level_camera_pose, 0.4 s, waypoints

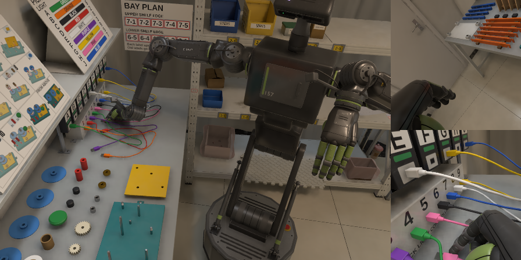R -372 875 1226, -72 70 1, -6 -8 100, 2, tips 17 35 124, 16 58 126, 7 45 63, -10 42 56, -22 41 51. L 354 516 597, 0 100 0, 44 0 90, 96, tips 15 12 123, 21 -106 124, 4 -106 125, -13 -107 122, -28 -104 102. Base. Camera 889, 3 60 80, 100 -6 0
R407719557428570501494492600002t500500500i500500500m500500500r500500500l500500500 L588629399500600500544500590096t500500500i500500500m500500500r500500500l500500500 B500500500

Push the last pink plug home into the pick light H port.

R415710559428570501494492600001t500514495i502485495
